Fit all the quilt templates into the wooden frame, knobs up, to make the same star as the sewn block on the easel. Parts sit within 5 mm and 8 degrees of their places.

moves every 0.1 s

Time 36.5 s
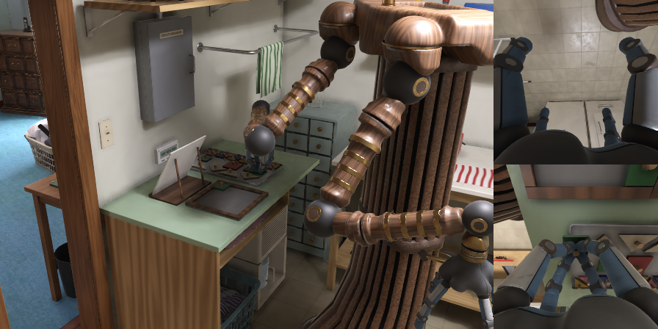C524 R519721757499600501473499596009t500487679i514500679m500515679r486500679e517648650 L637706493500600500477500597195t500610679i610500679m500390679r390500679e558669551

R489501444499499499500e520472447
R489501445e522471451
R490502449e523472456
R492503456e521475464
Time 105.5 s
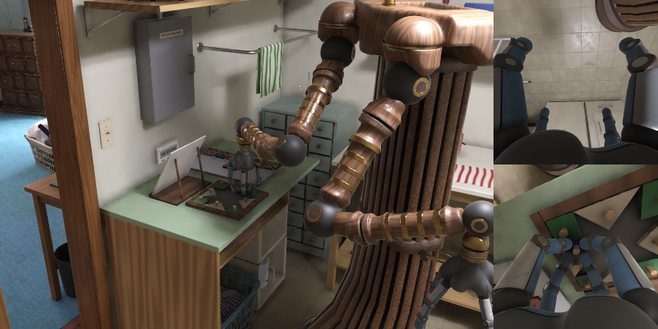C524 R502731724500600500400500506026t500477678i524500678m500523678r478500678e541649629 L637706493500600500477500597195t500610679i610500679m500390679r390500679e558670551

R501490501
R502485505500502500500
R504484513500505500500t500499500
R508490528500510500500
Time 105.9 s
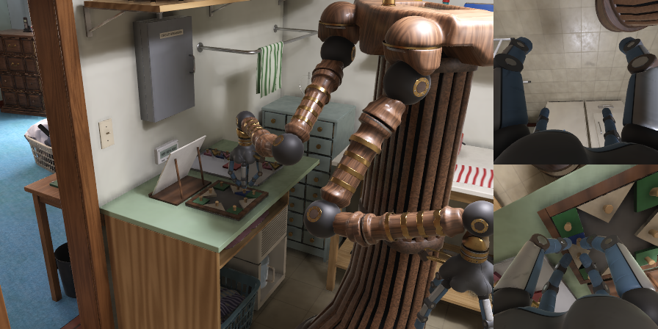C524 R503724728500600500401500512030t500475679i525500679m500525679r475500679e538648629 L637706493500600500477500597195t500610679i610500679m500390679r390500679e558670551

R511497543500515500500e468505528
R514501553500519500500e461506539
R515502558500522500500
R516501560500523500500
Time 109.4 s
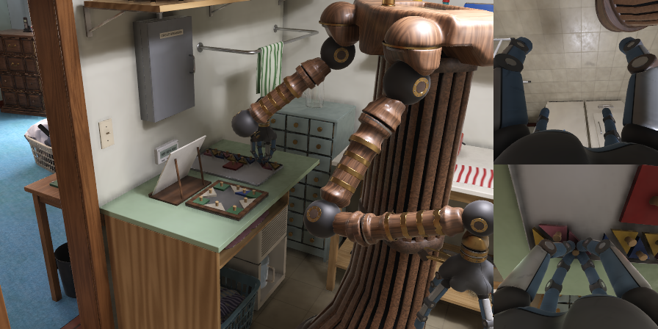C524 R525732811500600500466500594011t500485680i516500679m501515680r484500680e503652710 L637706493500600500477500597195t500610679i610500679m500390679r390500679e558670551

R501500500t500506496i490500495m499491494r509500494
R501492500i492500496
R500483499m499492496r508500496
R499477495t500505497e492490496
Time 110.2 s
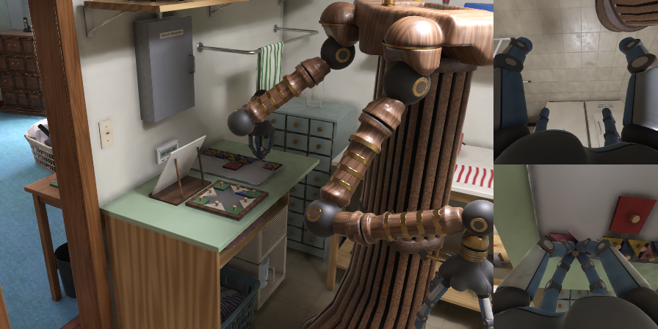C524 R521721800500600501465499594009t500485678i514500679m501514679r485500679e499648698 L637706494500600500477500597195t500610679i610500679m500390679r390500679e558670551

R482500442t500508496r512500494e502490440
R481501441e505487439
R481502441e507484440
R480502441499499500500e510482441
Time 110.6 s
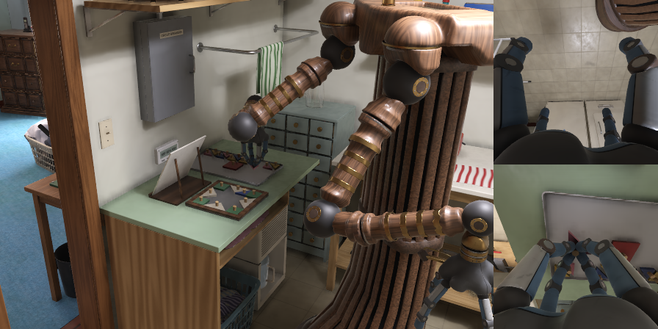C524 R512721774500600501466499594009t500485678i514500679m500514679r485500679e501642671 L637706493500600500477500597195t500610679i610500679m500390679r390500679e558670551

R481501441e513480442
R481500441t500506496i492500495m498491495r510500495e515477445
R481501441i493500496m498492495r508500495
R480501441t500505497m498492496r508500496
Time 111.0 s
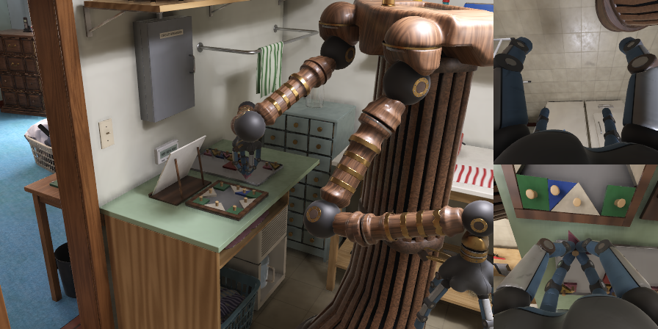C524 R503721748500600501465499594009t500485678i514500678m500514678r485500679e508633646 L637706493500600500477500597195t500610679i610500679m500390679r390500679e558670551

R480501442
R481501442t500506497
R481501442e524471460
R481501441
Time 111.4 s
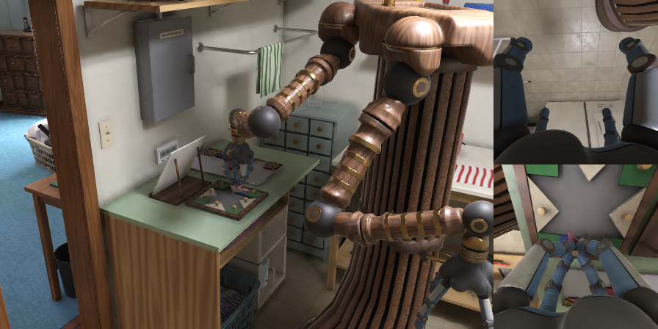C524 R494721722500600501465499594009t500485678i514500678m500514679r485500679e519622625 L637706493500600500477500597195t500610679i610500679m500390679r390500679e558670551

R480501442499499500500
R482502447
R485503454
R490504469
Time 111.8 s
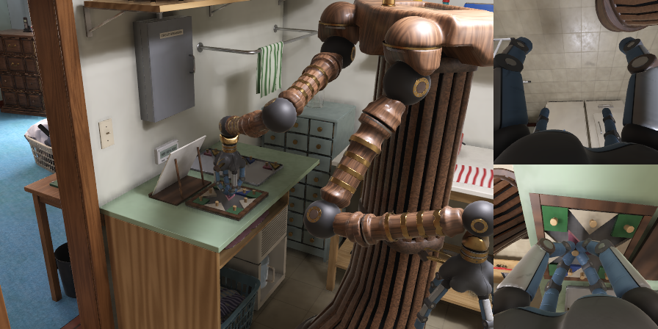C524 R486722698500600500464500593009t500485678i514500678m500514679r485500679e530612613 L637706493500600500477500597195t500610679i610500679m500390679r390500679e558670551

R495505484i494500497
R498504495
hold
hold
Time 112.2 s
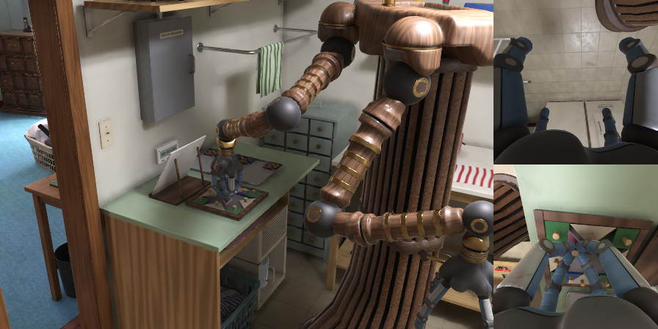C524 R484723694500600500464500593009t500485678i514500678m500514679r485500679e532612612 L637706493500600500477500597195t500610679i610500679m500390679r390500679e558670551

R501500501
hold
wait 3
R501501502
hold
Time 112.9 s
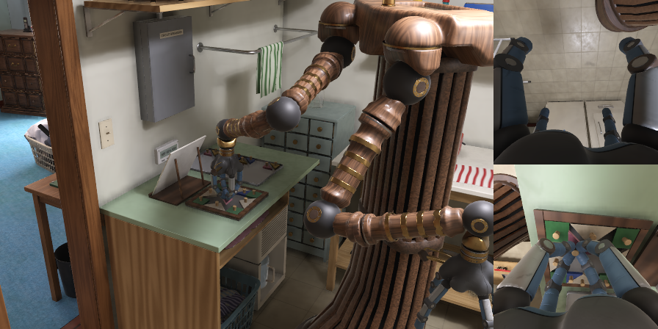C524 R484723694500600500464500593009t500485678i514500678m500514679r485500679e532612612 L637706493500600500477500597195t500610679i610500679m500390679r390500679e558670551

R501501502
hold
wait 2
R500506501500501500500
R500511501500502500500e496502503
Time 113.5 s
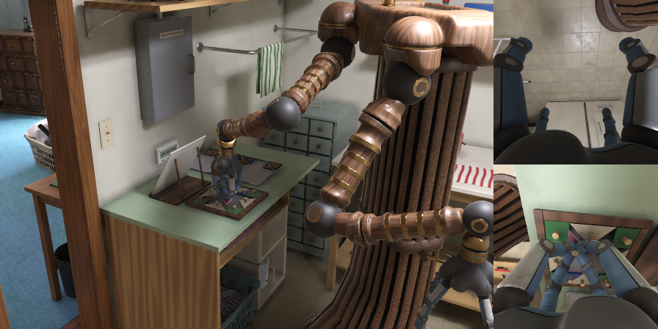C524 R484723694500600500464500593009t500485678i514500678m500514679r485500679e532612612 L637706493500600500477500597195t500610679i610500679m500390679r390500679e558670551

R500513502
R500512502500501500500
R501511501t499506497i495500498
R501509500
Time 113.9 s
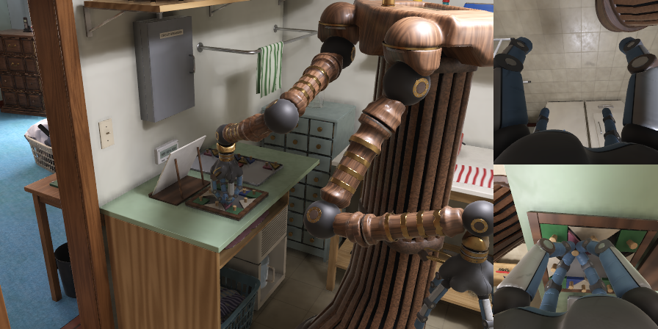C524 R484729694500600500466500594009t500485678i514500679m500514679r485500679e531614613 L637706493500600500477500597195t500610679i610500679m500390679r390500679e558670551

R501507499
R500505498
R500504498
R500504498
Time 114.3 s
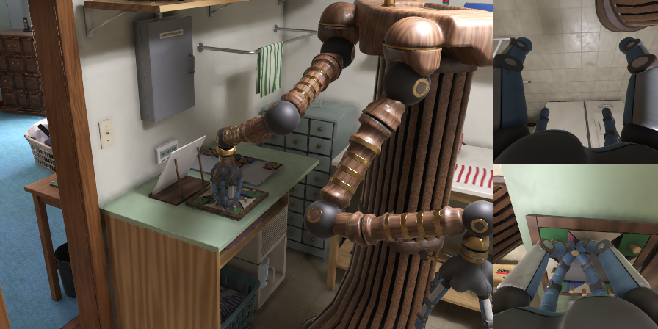C524 R484731693500600500466500594010t500485678i514500679m500514679r485500679e532615613 L637706493500600500477500597195t500610679i610500679m500390679r390500679e558670551

hold
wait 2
R501501501t499505497i496500498m499494497r507500497
R501500501t500502499i499500499m500498499r502500499
R501499501t500499500i501500500m500501500r499500500
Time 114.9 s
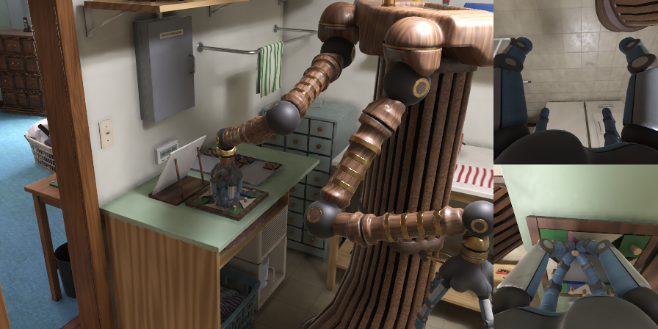C524 R484731693500600500466500594010t500485679i514500679m500515679r485500679e532615613 L637706493500600500477500597195t500610679i610500679m500390679r390500679e558670551

Rt500499500i501500500m500501500r499500500
Rt500498500i502500500m500502500r498500500
R501500501t500498500i502500500m500502500r498500500
Rt500495500i507500500m500507500r494500500
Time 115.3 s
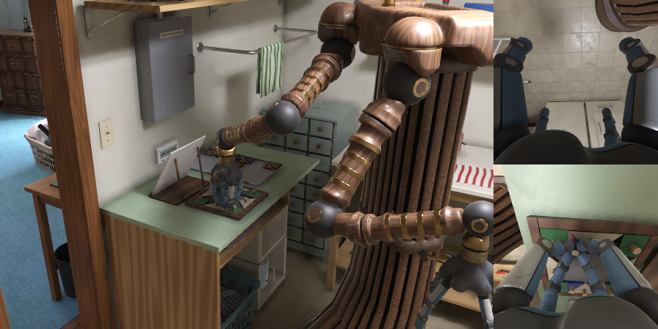C524 R484731693500600500466500594015t500482679i517500679m500517679r483500679e532615613 L637706493500600500477500597195t500610679i610500679m500390679r390500679e558670551

R500499501t500493500i509500500m500509500r492500500
R500495501i507500500m500507500
R501490502
R502485505500502500500
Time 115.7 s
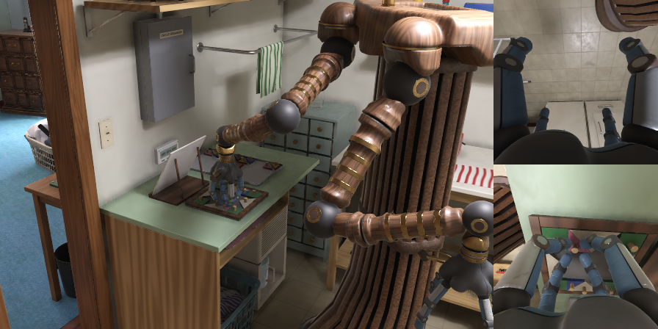C524 R484728693500600500466500594029t500476679i524500679m500525679r475500679e532614612 L637706493500600500477500597195t500610679i610500679m500390679r390500679e558670551

R503484512500504500500
R506490528500510500500
R509497544500516500500e469501522
R511501555499520500500e461504530
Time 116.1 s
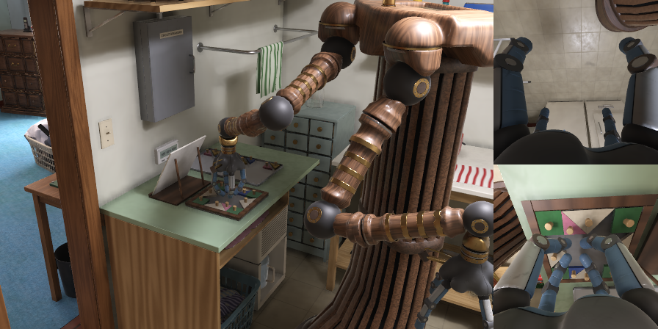C524 R486723701500600501477499597030t500475679i525500679m500525679r475500679e525612617 L637707493500600500477500597195t500610679i610500679m500390679r390500679e558670551

R511501559499521500500e459507536
R512501560500522500500e460508540
R513501561501522500500e462508544
R513501560500522500500e464508547
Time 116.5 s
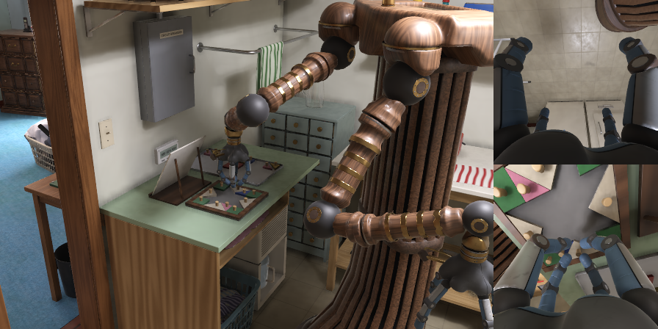C524 R491724730500600500514500599030t500475679i525500679m500525679r475500679e507615635 L637706493500600500477500597195t500610679i610500679m500390679r390500679e558670551

R512500560500522500500e466508551
R513501561501522500500e468506553
R513501560501521500500e471504555
R512500559500521501500
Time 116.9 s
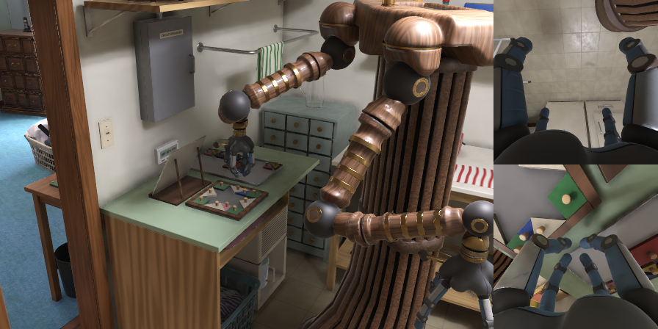C524 R496724753500600500542500591030t500475679i525500679m500525679r475500679e492618659 L637706493500600500477500597195t500610679i610500679m500390679r390500679e558670551

R512500559500522501500
R512501560501522500500
R513501560501522500500e486501560
R513501560501522500500e489498562
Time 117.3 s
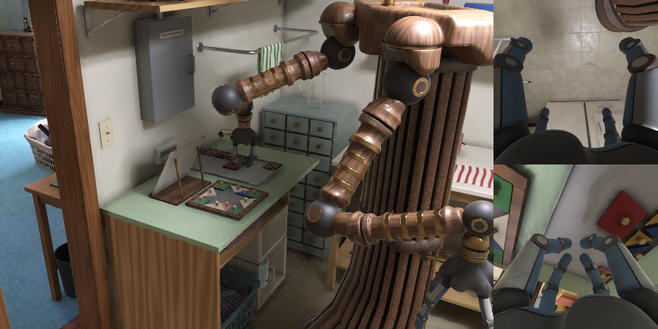C524 R501724779500600499569500572030t500475679i525500679m500525679r475500679e485619686 L637706493500600500477500597195t500610679i610500679m500390679r390500679e558670551

R513500560501522500500e493497562
R512500559501522500500e497498560
R512501557501521500500e501498558
R511503551501518501500
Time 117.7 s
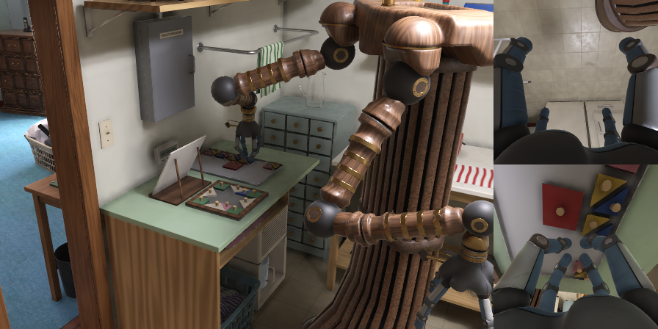C524 R507724808501600499591500541030t500475679i525500679m500525679r475500679e483618714 L637706494500600500477500597195t500610679i610500679m500390679r390500679e558670551

R509506541501515501500
R506507524501509500500
R502506509501504500500
R500504502
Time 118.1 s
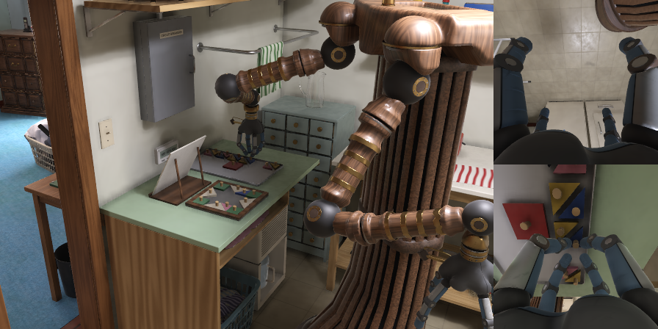C524 R510726820500600499596500527030t500475679i525500679m500525679r475500679e486619727 L637706494500600500477500597195t500610679i610500679m500390679r390500679e558670551

hold
hold
hold
hold
hold
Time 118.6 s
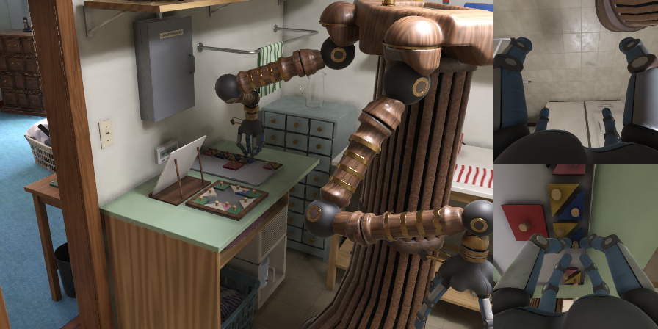C524 R510727820500600500596500526030t500475679i525500679m500525679r475500679e486620726 L637706494500600500477500597195t500610679i610500679m500390679r390500679e558670551

R501500498
hold
hold
hold
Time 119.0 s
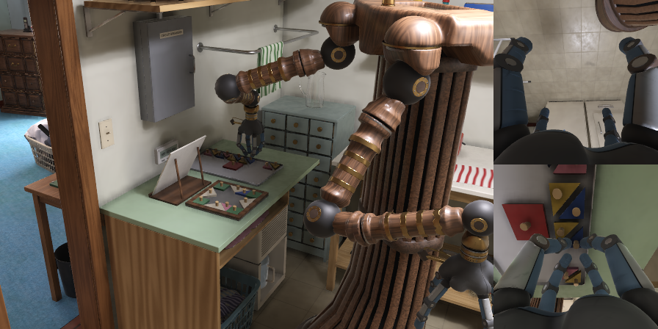C524 R510726820500600500596500526030t500475679i525500679m500525679r475500679e486620726 L637706494500600500477500597195t500610679i610500679m500390679r390500679e558670551

R500508500t500505500i495500500m500495500r506500500
R500515500
R501515500t500505500i495500500m500494500r506500500
R501510500t500505500i495500500m500494500r506500500
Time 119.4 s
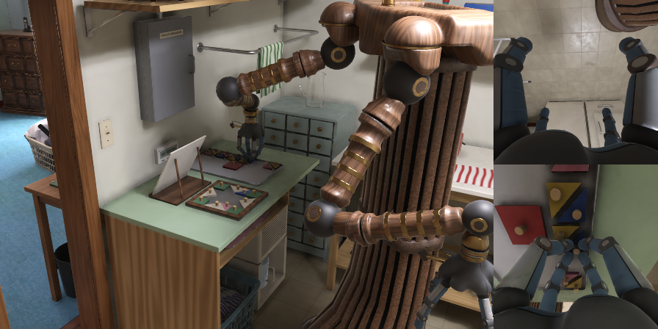C524 R509732820500600500596500526019t500481679i520500679m500520679r481500679e487622726 L637706494500600500477500597195t500610679i610500679m500390679r390500679e558670551

R502505500t500505500i495500500m500494500r506500500
Rt500505500i494500500m500494500r507500500
Rt500505500i494500499m500494499r507500499
Rt500501500i498500499m500497499r503500499
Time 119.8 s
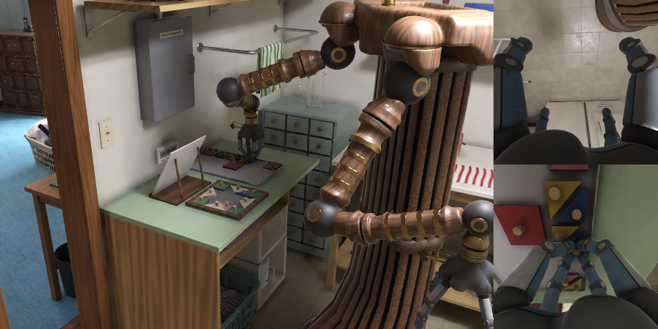C524 R510732820500600500596500526011t500485680i516500680m500516680r486500681e487623726 L637706494500600500477500597195t500610679i610500679m500390679r390500679e558670551

Rt500504497i494500496m500493496r507500496
R501500500t500507495i489500493m500489493r511500493e498496501
R501492500t500509495i486500493m500486492r513500492
R500483500i487500493
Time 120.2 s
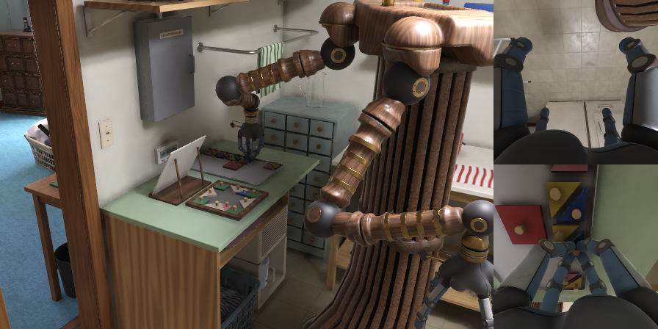C524 R510731820500600500596500526009t500486679i515500679m500514679r487500679e486622727 L637706494500600500477500597195t500610679i610500679m500390679r390500679e558670551

R500477495500498500500m500488493
R498475488500495500500
R494484472500490500500e492490470
R490495457500484500500e494497456
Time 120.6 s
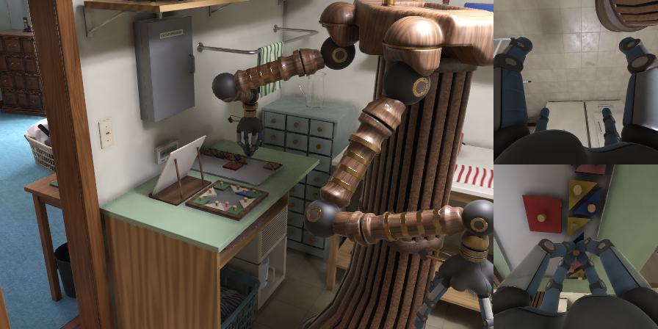C524 R508721814500600500594500534009t500486679i515500679m500514679r487500679e483617719 L637706494500600500477500597195t500610679i610500679m500390679r390500679e558670551

R485500446500480500500e496500444
R484501441499478500500e500502438
R483500440499477499500e504500437
R482501440499477499500e507498437
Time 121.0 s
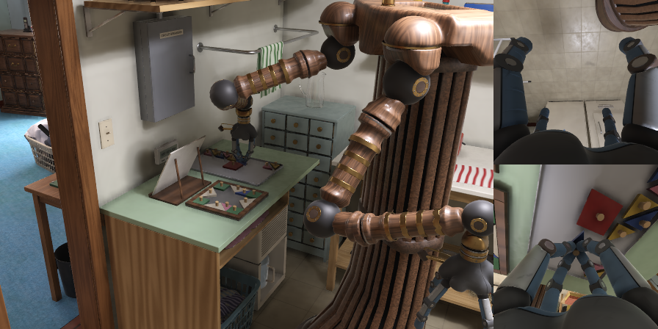C524 R499721786500600501575500566009t500486679i515500679m500514679r487500679e483617692 L637706493500600500477500597195t500610679i610500679m500390679r390500679e558670551

R480501441499477500500e511498438
R480502441499477500500e515498440
R479501442499477500500e518496442
R479501442499478500500e521495444
